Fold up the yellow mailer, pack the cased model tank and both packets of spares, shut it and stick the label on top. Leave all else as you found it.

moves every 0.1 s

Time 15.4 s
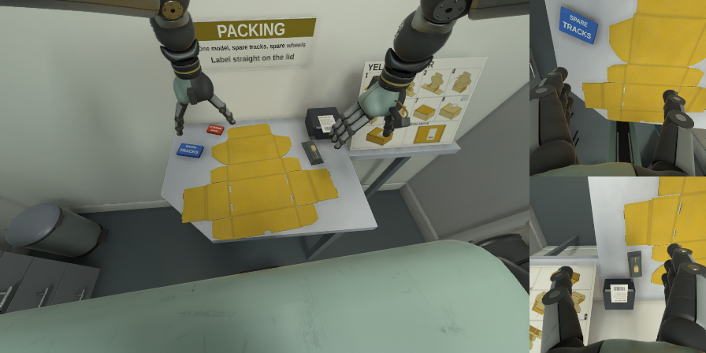C558 R568598346500600500401500487126t500425645i523574647m500574647r477574647e613501291 L457599361499600500599501514126t500576645i523426647m500426647r477426647e417506301 E491557

R499499499 L499499499
R499497499 L499498499
R499493499e498494502 L499493498e501495501
R499487498e498487502 L499487498e501488501
R499480498e498481502 L499481498e501483502
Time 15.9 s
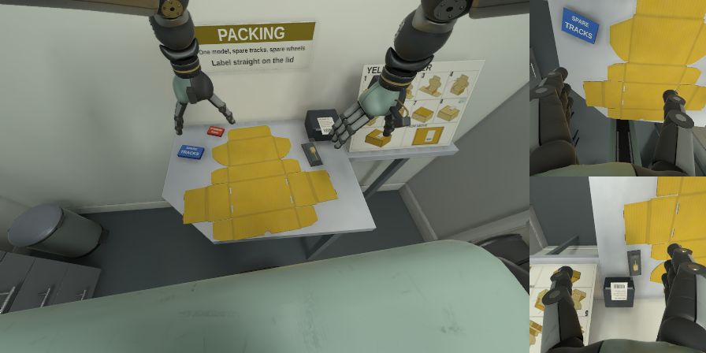C558 R568598346500600500401500487126t500425645i523574647m500574647r477574647e613502291 L457599361499600500599501514126t500576645i523426647m500426647r477426647e417506300 E491557

R499476498e498479502 L499477498e502480501
R499473499e498478501 L499474499e502479500
R499475499e498478501 L500475499e502479501
R500479499e498479502 L500479499e502481502
R500480499e498480503 L499480499e502481502
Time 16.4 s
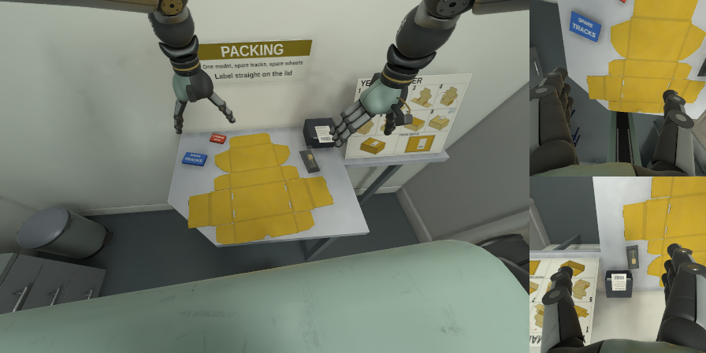C558 R568597346500600500401500487126t500425645i523574647m500574647r477574647e613502291 L458598361499600500599501514126t500576645i523426647m500426647r477426647e418506300 E491557

R499479499e498479502 L499479499e501481501
R499478498e498479502 L499478499e501480501
R499477498e498479502 L499478498e501480501
R499478498e498480502 L499478498e501480501
R499481499e498481503 L499480499e501482502
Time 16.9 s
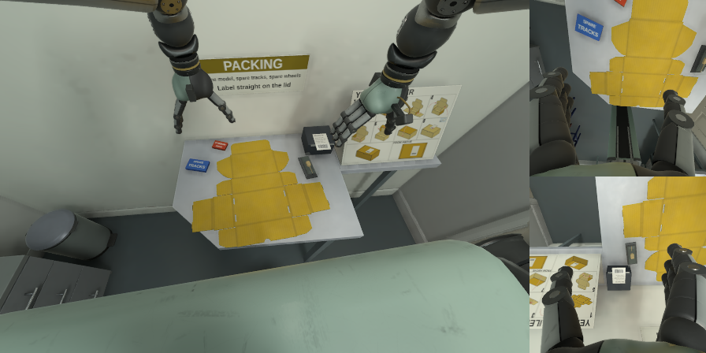C558 R568596346500600500401500487126t500425645i523574647m500574647r477574647e613502291 L458597361499600500599501514126t500576645i523426647m500426647r477426647e417506300 E491557

R499479499e498480503 L499480499e502481502
R499478499e498479502 L499479499e502481502
R499478498e498479502 L499479498e501481501
R499480498e498480503 L499480498e501481502
R499481498e498480503 L499481498e501481502
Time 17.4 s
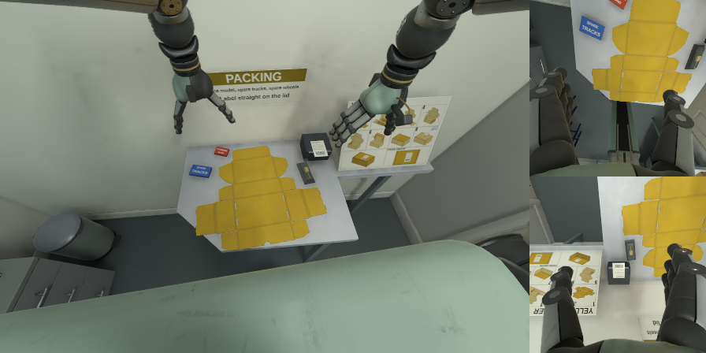C558 R568597346500600500401500487126t500425645i523574647m500574647r477574647e613502291 L457598361499600500599501514126t500576645i523426647m500426647r477426647e417506300 E491557

R499483499e498481504 L499483499e501483503
R499488499e499486504 L499488499e501488503
R499494499 Le501495502
hold
hold
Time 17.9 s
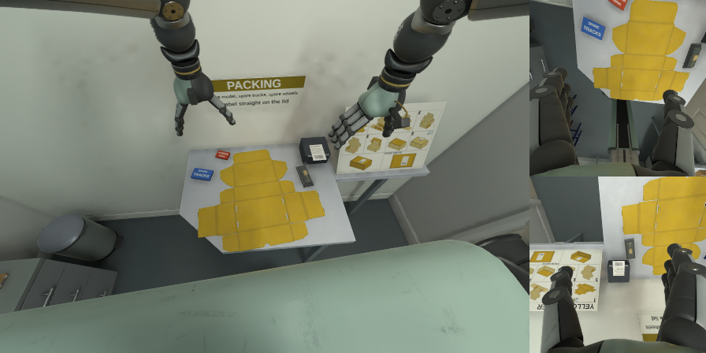C558 R568599346500600499401500487126t500425645i523574647m500574647r477574647e613501291 L457600361499600499599501514126t500576645i523426647m500426647r477426647e417506301 E491557

hold
hold
hold
B492501495
B477503486
B462505477
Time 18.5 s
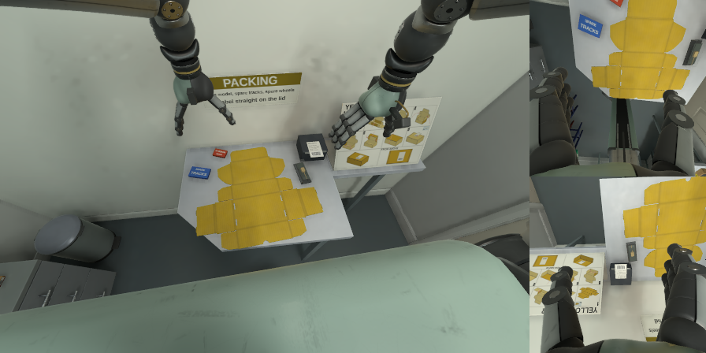C558 R569599345501600499401500487126t500425645i523574647m500574647r477574647e613501290 L458600360500600499599501514126t500576645i523426647m500426647r477426647e417505298 E491557

B453506472
B450507470
B456506474
B469504481
B486502491
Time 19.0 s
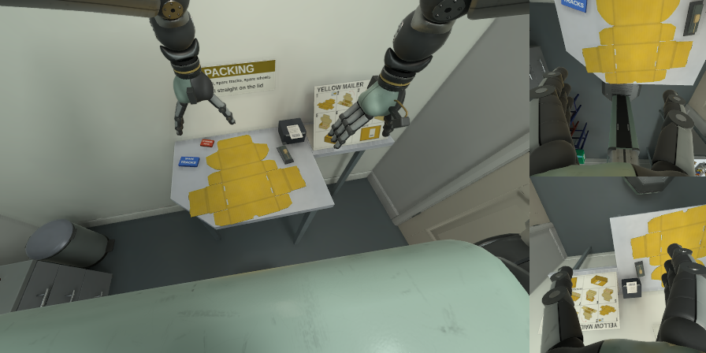C557 R568598348500600501401500487126t500425645i523574647m500574647r477574647e612502297 L457598363499600500599501514126t500576645i523426647m500426647r477426647e416506305 E491557

hold
hold
hold
hold
hold
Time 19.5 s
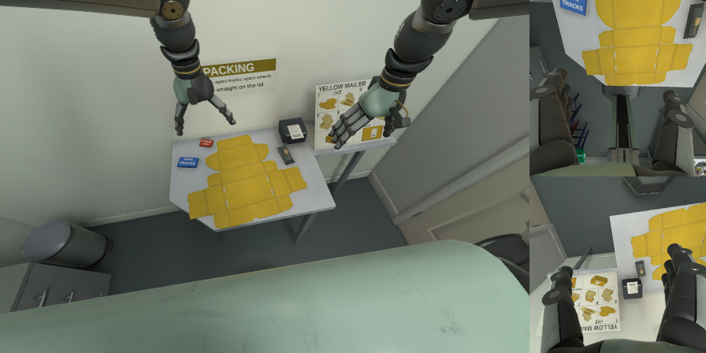C558 R568598346500600499401500487126t500425645i523574647m500574647r477574647e613501290 L458599361499600499599501514126t500576645i523426647m500426647r477426647e417505299 E491557

hold
hold
hold
hold
E501499
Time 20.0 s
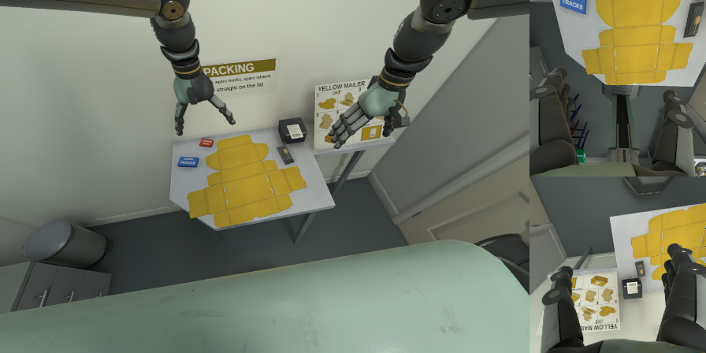C558 R568598346500600499401500487126t500425645i523574647m500574647r477574647e613501291 L457600361499600499599501514126t500576645i523426647m500426647r477426647e418506300 E491557

E513494
E531486
E542481
E536483
hold
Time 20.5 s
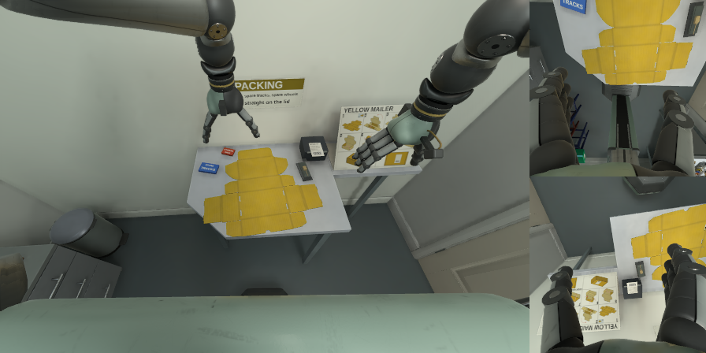C554 R584599334500600500400500502126t500425645i523574647m500574647r477574647e620502273 L477600366499600500600501499126t500576645i523426647m500426647r477426647e428507312 E500553

hold
hold
hold
hold
hold
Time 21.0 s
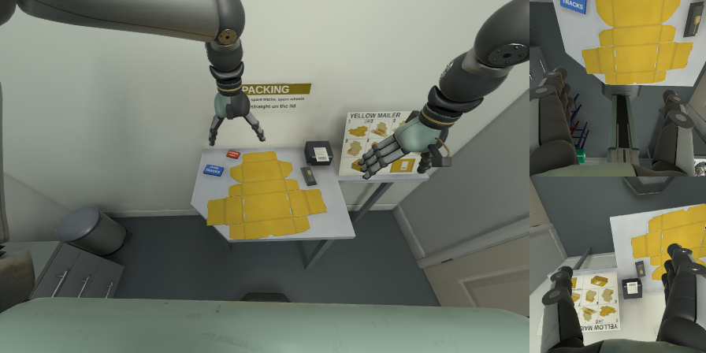C553 R586599332500600500400500504126t500425645i523574647m500574647r477574647e621503270 L479600366499600500600501497126t500576645i523426647m500426647r477426647e430507313 E501553

hold
Rt500512505i500494503m500494503r500494503
Rt500539511i500482507m500482507r500482507
Rt500572506i500459510m500459510r500459510
Rt500594488i500448507m500448507r500448507
Rt500585474i500453502m500453502r500453502
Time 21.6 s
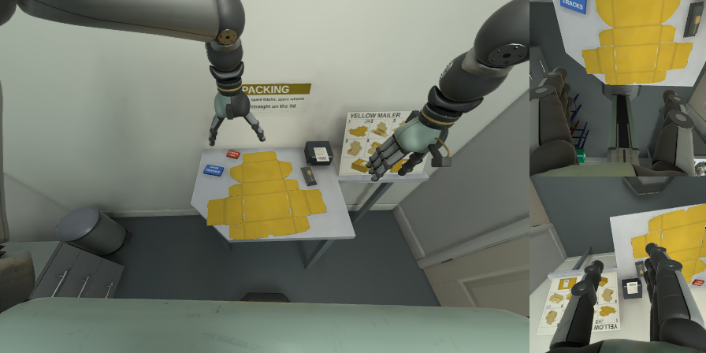C553 R586599332500600500400500504038t500484655i523539657m500539657r477539657e621503270 L479600366499600500600501497126t500576645i523426647m500426647r477426647e430507313 E501553

hold
Rt500524486i500490499m500495500r500490499
Rt500511493i500496498m500483497r500496498
Rt500502497i500495489m500476487r500495489
Rt500489501i500495471m500476470r500495471
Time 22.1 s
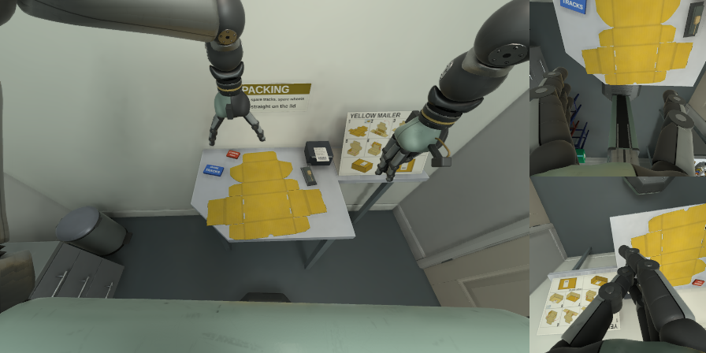C553 R586599332500600500400500504000t500518644i523508653m500527656r477508653e621502270 L479600366499600500600501497126t500576645i523426647m500426647r477426647e430507313 E501553

Rt500483500i500501458m500484459r500501458
Rt500481500i500506465m500486459r500506465
Rt500481504i500508482m500484467r500508482
Rt500491501m500498486
Rt500495501i500503498m500501496r500503498
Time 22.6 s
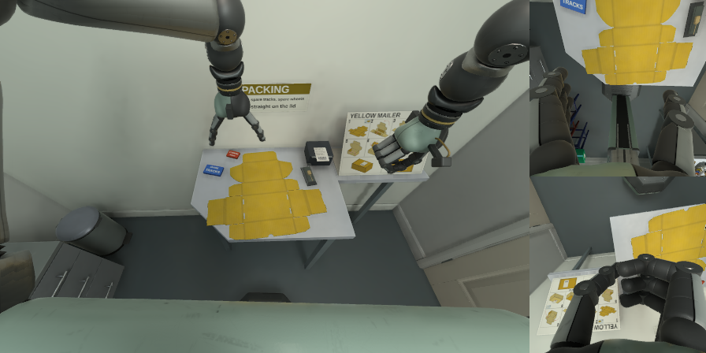C553 R586599332500600500400500504000t500500645i523510610m500512610r477510610e621502270 L479600366499600500600501497126t500576645i523426647m500426647r477426647e430507313 E501553

R499500498t500500499m500500499 L499500499
R494509496504500505500 L500510501
R488521493510501512500m500499499 L501525504500499500500
R484533490515502520500e545548464 L504539508500497500500
R480541488519502525500e547562452 L506548511501497500500
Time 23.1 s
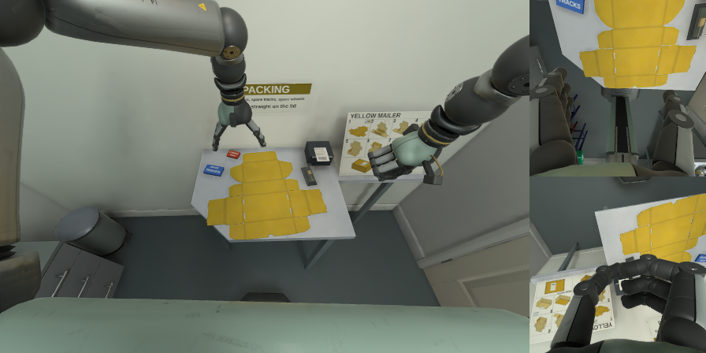C553 R582608330484598512401484504000t500499644i523511608m500512609r477511608e633514261 L481610368499600499600501499126t500576645i523426647m500426647r477426647e432513317 E501553

R481536489517502522500t500501501m500499499e536561457 L505542509501498500500
R486522492511502514500e521549472 L502526505501498499500
R488515494508501510500e513542479 L499517504
R484516495507500509500e505515487 L498517503500499499500
R488516495507500509500e495478495 L500517503500499500500
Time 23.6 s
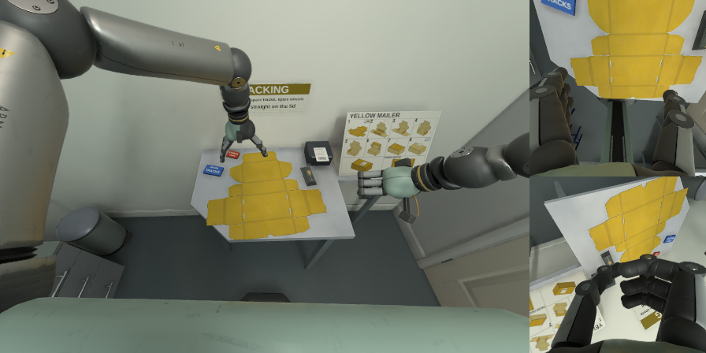C553 R572622328458585533410456500000t500500645i523511608m500511608r477511608e644538245 L482626372500600500600500502126t500576645i523426647m500426647r477426647e434523322 E501553

R494515494507501509500e495476495 L501517504e505520507
R490520492508503511500e502505492 L503526505501498500500e506528509
R478533489510505515500e508537493 L505541508500497500500
R471538487506508513500 L505548511500497500500e516541510
R468534486497512505500 L504547511501497499500e514544508
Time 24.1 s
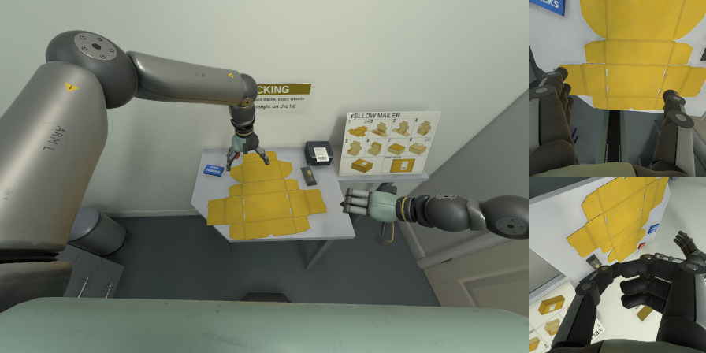C553 R562637324445569548421438499000t500500645i523511608m500511608r477511608e645545242 L484644377499600499600501506126t500576645i523426647m500426647r477426647e440539327 E501553

R466527487491514499500 L503543510501497499500e514540505
R466523487488514496500 L502539508e518536501
R466522486487514495500 L502538507501498500500e519538500
R467521487486515495500 L502536506501498500500e519537499
R465523487485515495500 L502535504
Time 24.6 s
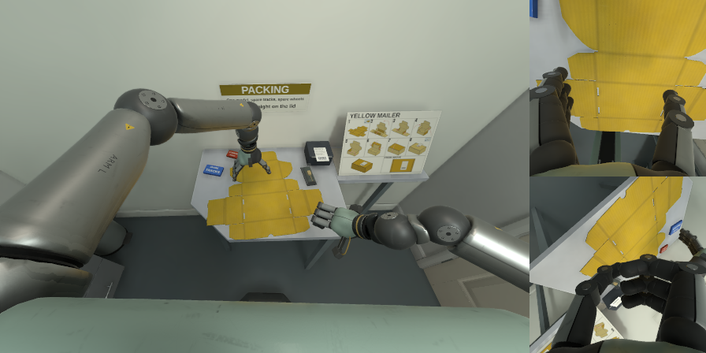C553 R545650317461581544423445532000t500500645i523511608m500511608r477511608e637591246 L486666382500600500599500510126t500576645i523426647m500426647r477426647e448559328 E501553

R463525488484516495500 L501534502
R466522490486514495500e451537566 L499527501501499500500
R471516491489511496500e464507566 L498517499e510521495
R477514491491509496500e475484565 L499510498
R481514491491508497500e477474561 L499509497
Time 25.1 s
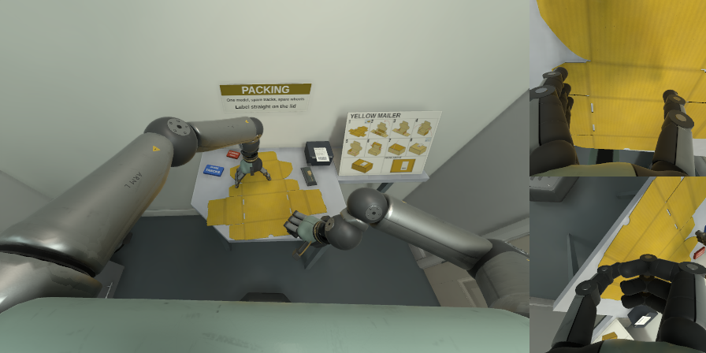C553 R528661312476591532430461559000t500500645i523511608m500511608r477511608e617605278 L487680382500600500599500511126t500576645i523426647m500426647r477426647e454570325 E501553

R480515492490509497500e472475557 L500508498
R473521490488512496500e457482555
R468529489487513496500e449489546 L499501499
R476534492490509496500e465494528
R488536495495505498500e484497511
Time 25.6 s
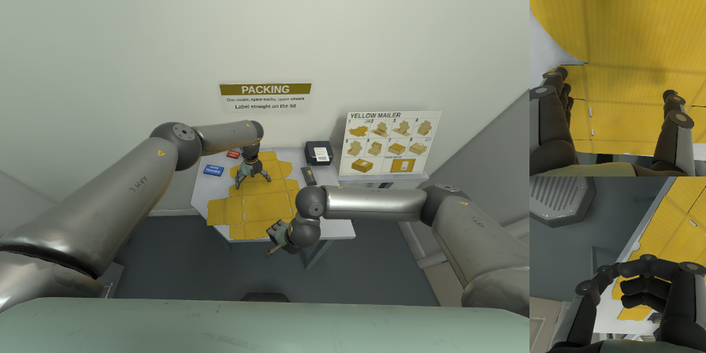C553 R516675307488598518441478577000t500500645i523511608m500511608r477511608e597597303 L487682383500600500599500511126t500576645i523426647m500426647r477426647e456572324 E501553

R497531498e498503499
R500524499
R501513499
hold
hold
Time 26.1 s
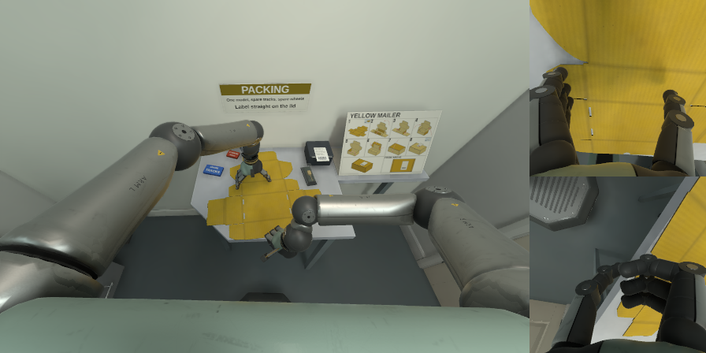C553 R515686308488598517442479579000t500500645i523511608m500511608r477511608e596599302 L487682383500600500599500511126t500576645i523426647m500426647r477426647e455572325 E501553

hold
hold
hold
R499499498 L499498497
R499498497 L499498496
hold
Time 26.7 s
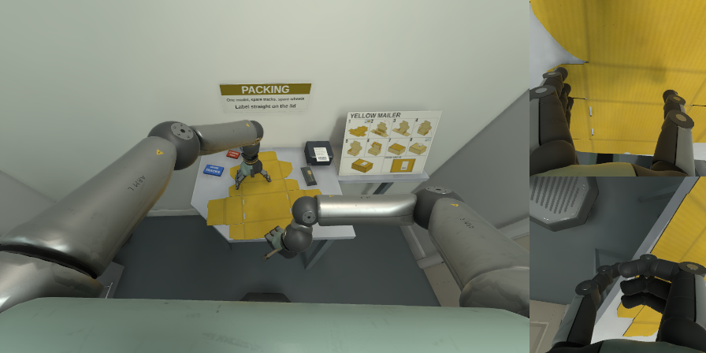C553 R515685307488598517442479579000t500500645i523511608m500511608r477511608e596599302 L487682382500600501599500511126t500576645i523426647m500426647r477426647e454572325 E501553

R499499499 L499499497
hold
hold
L499507500
L498516501
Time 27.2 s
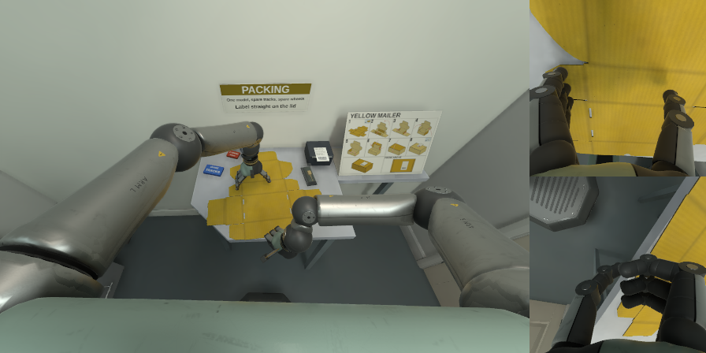C553 R515685307488598517442479579000t500500645i523511608m500511608r477511608e596599302 L487684382500600500599500511126t500576645i523426647m500426647r477426647e455573325 E501553

L499518500
L500514499500500500500
L501510497500501500500
L501507494500502500500
L504507489500505499500
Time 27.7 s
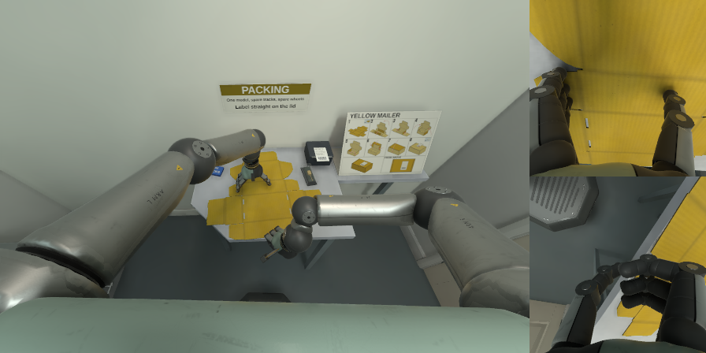C553 R515685307488598517442479579000t500500645i523511608m500511608r477511608e596599302 L487689383499600500600501510126t500576645i523425646m500425646r477425646e462580322 E501553

L507507484500508499500
L509507482499509499500i500502501m500502501r500502501e492502500
L508507484499508499500e495505499
L504507488m500503501r500503501e497505499
Li500503501e500506498
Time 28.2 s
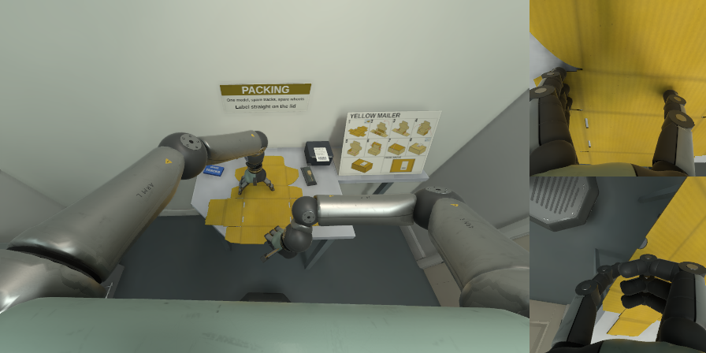C553 R515685308488598517442479579000t500500645i523511608m500511608r477511608e596599302 L490689378499600501600501498126t500576645i523425646m500425646r477425646e457578324 E501553

hold
Li500503501r500503501
Lm500503502r500504502
Li500504502m500504502
R499500499501500501500 Lt500499501
R500501499505498505500 L500508495
R501502499511497510500e538508468 L501509495r500504502
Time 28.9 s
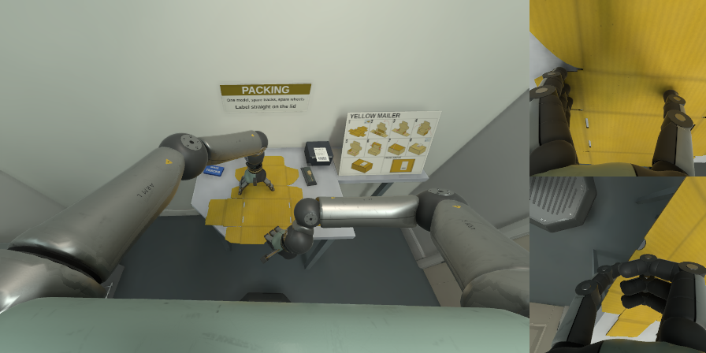C553 R515686307485597520442475577000t500500645i523511608m500511608r477511608e600600300 L491690378499600500600501498126t500576645i523425647m500425646r477425646e458578323 E501553

R502503500514497512500e547510455 L501510495r500504502
R503505500513497511500e542507454 Lm500504502
R503506502512497509500e533505459 Lr500505502
R503506503512497509500e525505463 Lt500498501
R503508503511498508500e516506470 Lt500498500i500505501m500505501
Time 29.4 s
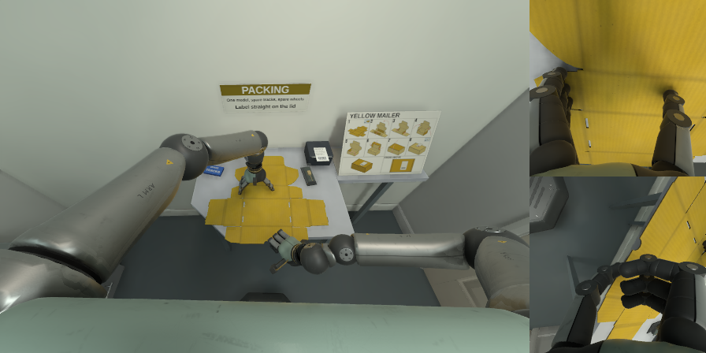C553 R515689308466586538445449566000t500500645i523511608m500511608r477511608e618604279 L490689379499600500600501498126t500576645i523425646m500425647r477425647e458578324 E501553

R503513503508499506500
R501515502505499503500
R500509502 Lm500505502r500506502
Li500504502
R499500500
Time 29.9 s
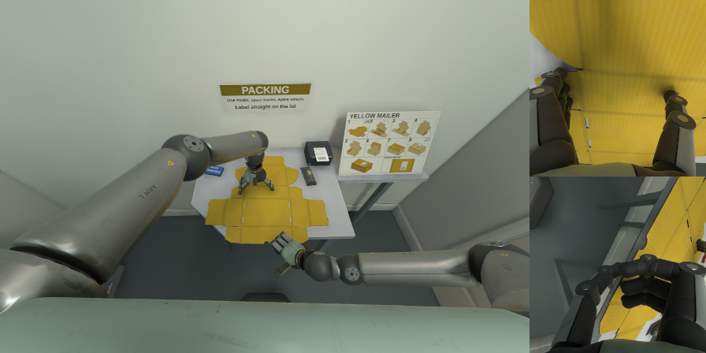C553 R516694309461581544446441561000t500500645i523511608m500511608r477511608e619607274 L490690378499600500600501498126t500577644i523426646m500425646r477425646e459579323 E501553

hold
Lt500497502i500505502m500506502
Lr500507502
R498500501 Lt500496502
hold
Lm500506503
Li500505502r500507503
hold
R499500500 Lt500496502
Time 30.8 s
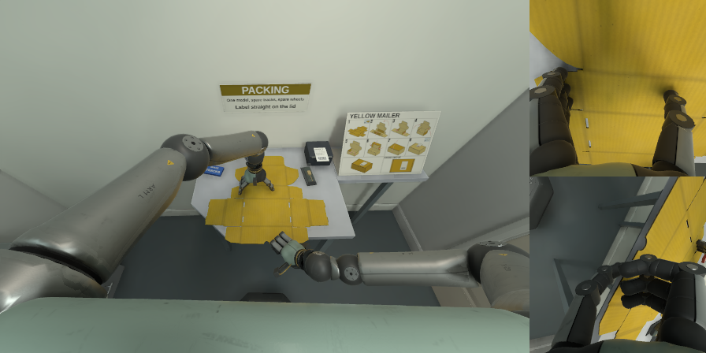C553 R516694309461581544446441561000t500500645i523511608m500511608r477511608e618607274 L490690379499600500600501498126t500576645i523426646m500425647r477425646e458578324 E501553

R499504505 Lt500495502
R499508511
R498502517
R499492520
R500477517
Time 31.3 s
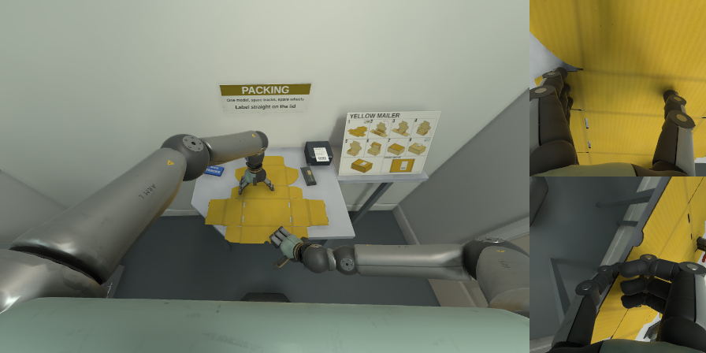C553 R516695315461581544446441561000t500500645i523511608m500511608r477511608e617606276 L490690379499600500600501498126t500576645i523426646m500425647r477425646e458578324 E501553

R500463513e509482510 Lr500508503
R499455514e509479513 Lm500507502
R499455515t500502498
R499456519 Li500505502
R499457522499500500500t500503498 Lt500495503i500505503
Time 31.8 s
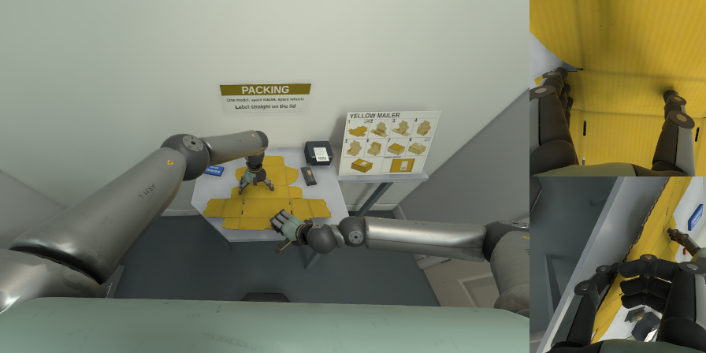C553 R516673323461581544447441561000t500498646i523511608m500511608r477511608e621596282 L490689379499600500600501498126t500576645i523426646m500426646r477425646e458578324 E501553

R499460526
R499463530e495478524 Lt500494503
R499467534t500504498e492478524 Li500505502
R499471538e493481521 Lr500508503
R499476541500500500500e491485518
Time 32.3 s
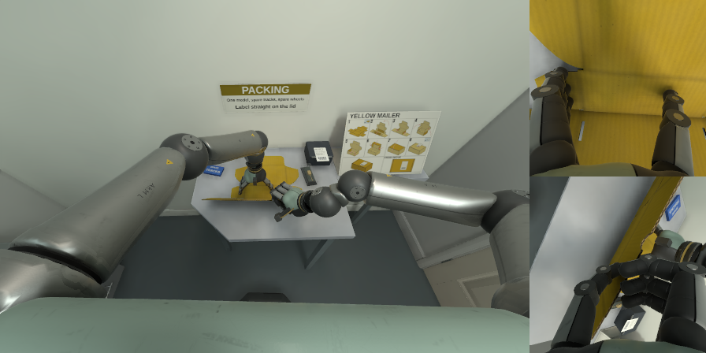C553 R516654341461581544447441561000t500499645i523511608m500511608r477511608e619586293 L490689379499600500600501498126t500576645i523426647m500426646r477426646e458578324 E501553

R499481541e490486517 Lt500494502
R499488530t500503499 Li500505501
R499494514t500503499
R500504490 Lt500494502r500509504
R500512469
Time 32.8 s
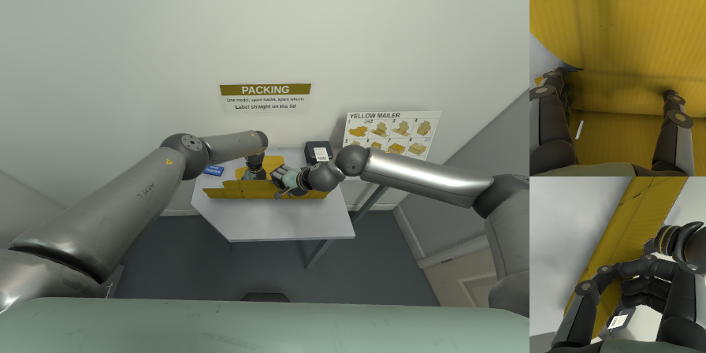C553 R516649351461581544447441561000t500501644i523511608m500511608r477511608e616582297 L491689378499600500600501498126t500576645i523426647m500426646r477425646e458578323 E501553

R500519459 Lt500494502
R499523460 Lm500506503
R499529462t500499500 L500503495r500509503
R498532466e506518481 L499494494
R499531472t500499501e505515483 L498478490m500506502
